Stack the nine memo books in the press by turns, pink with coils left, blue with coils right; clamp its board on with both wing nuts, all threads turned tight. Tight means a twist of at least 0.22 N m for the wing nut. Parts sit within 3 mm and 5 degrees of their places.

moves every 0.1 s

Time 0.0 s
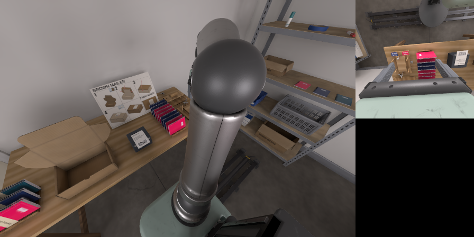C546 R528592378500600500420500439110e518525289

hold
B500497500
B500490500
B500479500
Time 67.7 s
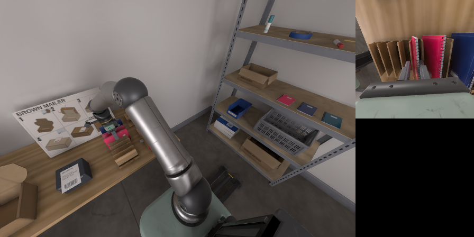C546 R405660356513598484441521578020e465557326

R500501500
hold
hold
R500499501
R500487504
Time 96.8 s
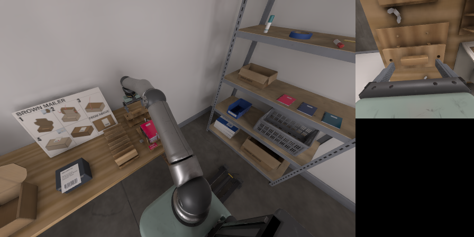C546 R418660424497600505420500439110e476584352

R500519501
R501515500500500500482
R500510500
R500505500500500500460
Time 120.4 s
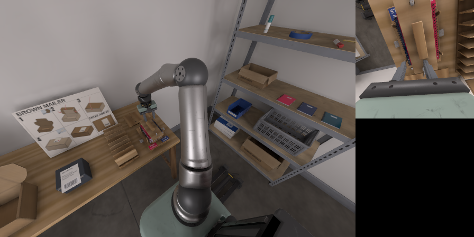C546 R452651388500600500412500452046e511547335

R478501504
R484501509e494511512
R492500508
hold
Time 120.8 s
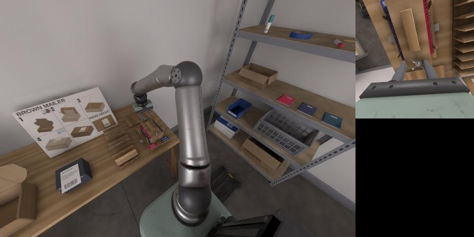C546 R447651390500600500412500452047e508550338

hold
hold
hold
R501485500499498499500
R500471501497495497500
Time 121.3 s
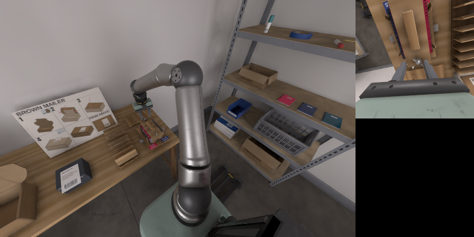C546 R447649390501600499413500451047e508549338

R497470505492487492500
R493480511486478488472
R486499521484475486500
R481518529485475485500
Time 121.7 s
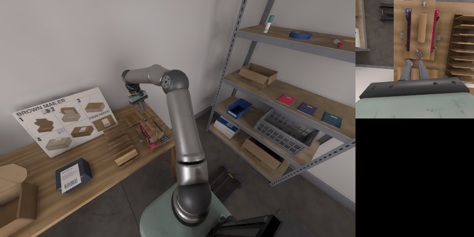C546 R443641397521596483434502425019e498560346

R481532528487477486500
R485537523488480488500
R490539518488480488500
R495543512488479487500
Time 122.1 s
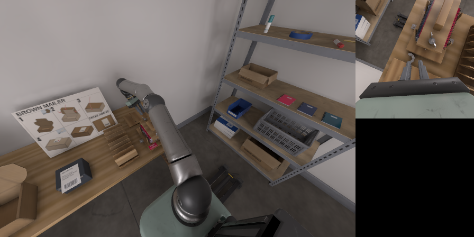C546 R437657406545586476460495408019e474592355

R502540504491483490500
R508530498495491495500
R510517497499497498500
R505508498
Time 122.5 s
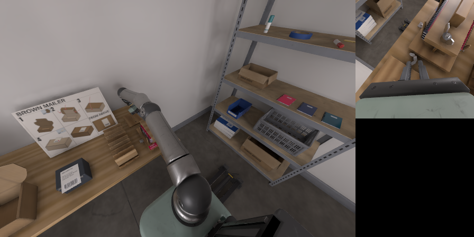C546 R440668406554581476471491405019e468604355

hold
hold
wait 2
R501504498504496499500
R503508496507493498500e512478501
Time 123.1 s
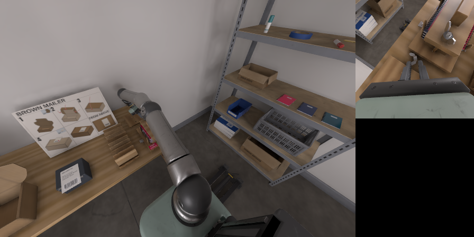C546 R440669406555581478472492404019e469601355

R506510495506495499500
R507511497
R505507498501500500500
R502504499500500500481
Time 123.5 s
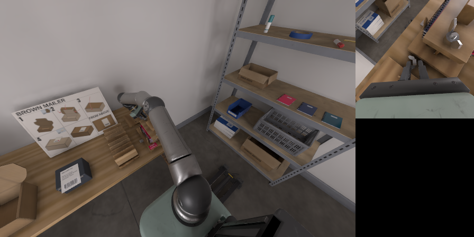C546 R442672404557581487478500403019e473596356

R501501500
hold
hold
R499498500
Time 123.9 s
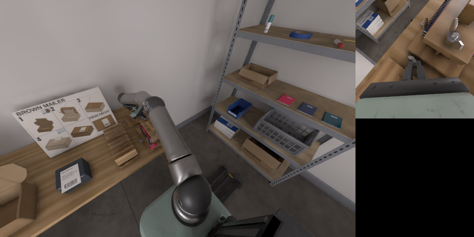C546 R443673404557581487478500402009e474596356

R496489501501500500500
R493477502503500499500
R495462501511500497500
R499451499521501494500
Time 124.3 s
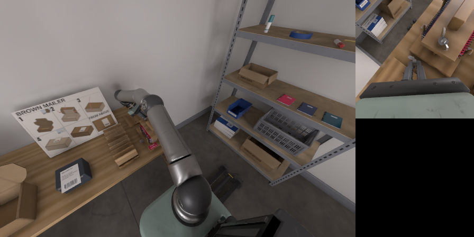C546 R441663404559581493478508403009e473589353

R504444492528502493500e506441475
R507444484530502493500e508439469
R511448475529501492500e506443463
R512454467529501492500e504450460
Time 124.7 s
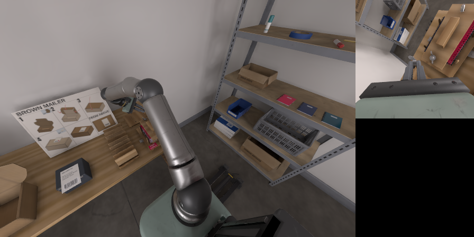C546 R444639398567570526479551417009e475563339

R513462459528502493500e503458459
R514471454528502493500e500467462
R513486457530502492500
R512502464531503492500
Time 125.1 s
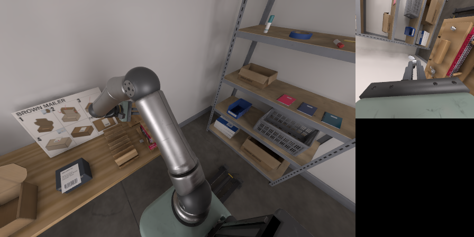C546 R450627379574544551485584448009e475548323

R508519474531503492500
R505530483530502492500e455529496
R503533491523501493500e453532491
R502529495516501496500e460529489
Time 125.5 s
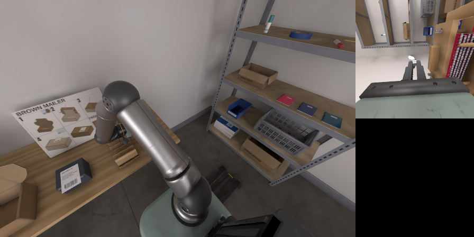C546 R453637371579511561495599489009e458558319

R502525500508501499500e472522491
R502520502502500500500
R503512502500500500500
R503506502
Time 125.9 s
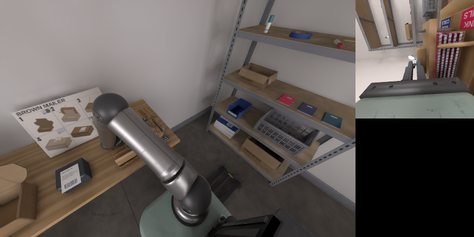C546 R454646371579505561496600497009e450565317

hold
R500500500500500500510
R500500500500500500509
hold
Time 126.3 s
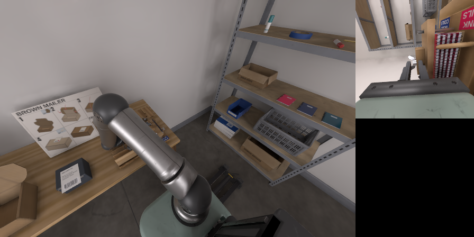C546 R454647372579505561496600497018e450566318

hold
R499500500500500501512
R495499496499500502500
R491498493497500504500
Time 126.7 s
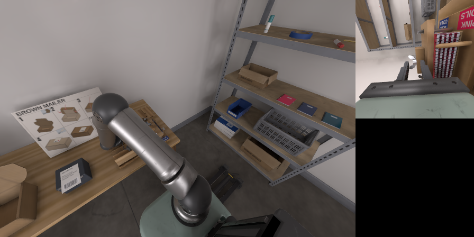C546 R453646370579508561494600496030e450565317

R493496494493501510500
R498494498489501516500
R501493500485501521500
R501493501482502525500
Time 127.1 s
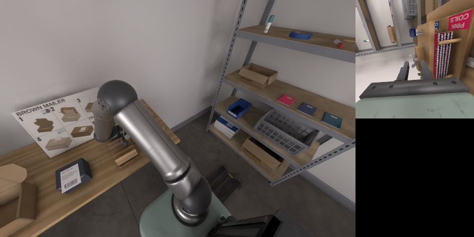C546 R452644369574539555468592477030e460554316

R501493501481502527500
R502494501481502527500
R503496501481502528500
R503497502481502528500
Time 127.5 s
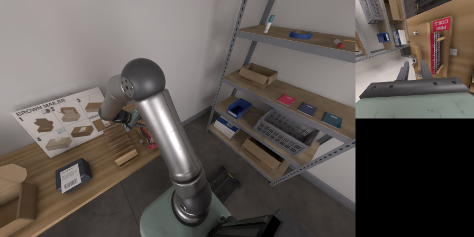C546 R453641370549580535434561456030e481539313

R504498503481502527500
R504499504481502527500
R505499504483502525500
R505499504485502522500e531497507
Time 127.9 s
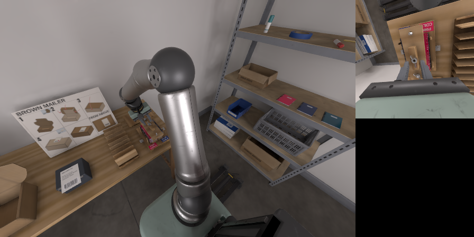C546 R455641372515598510417518448030e498534312

R503500503489501517500
R502500502492500512500
R500500500
hold
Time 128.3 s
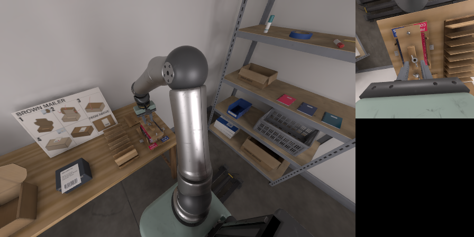C546 R455640373500600500415500447030e505534314

hold
hold
hold
R500508499500502500500
R501515499499503500500
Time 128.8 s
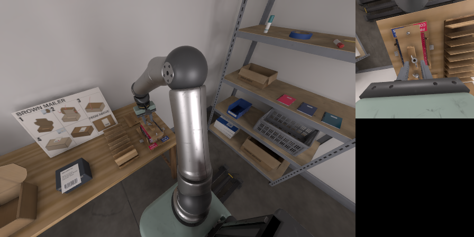C546 R455642372500600500415500448030e505534315

R501515500499503500500
R501512500500503500500
R500508500
hold
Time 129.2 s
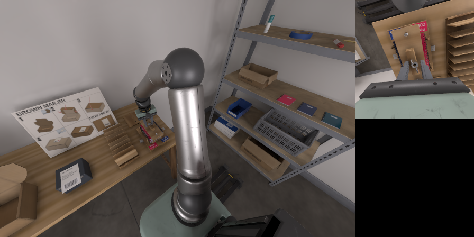C546 R456647372500600500413500451030e504536318

hold
R500500500500500500470
hold
hold
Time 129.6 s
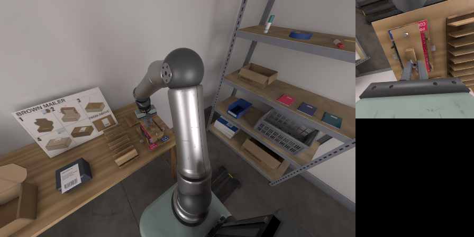C546 R455647372500600500413500451016e504536318

hold
R501499499
R505495494
R511491487
R520492477
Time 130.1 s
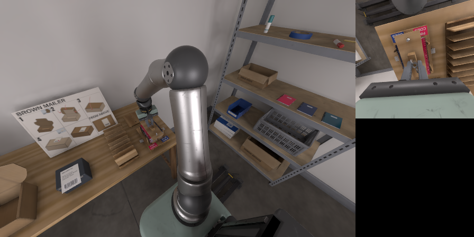C546 R459645368500600500413500451016e505533314

R526496471
R523499475
R516500483
R508500492
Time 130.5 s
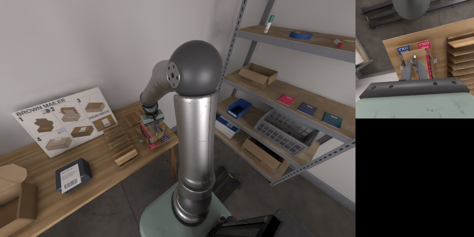C546 R467644359500600500413500451016e509529303

R502500497
hold
hold
hold
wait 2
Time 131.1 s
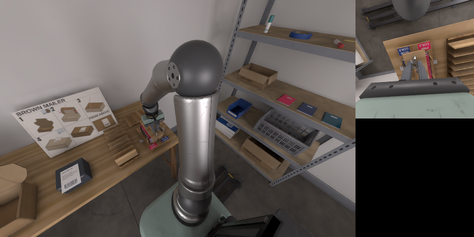C546 R468644358500600500413500451016e509528302

R500505500494500497500
R500510501488500493500
R499511502486500492500
R500509500487500492500
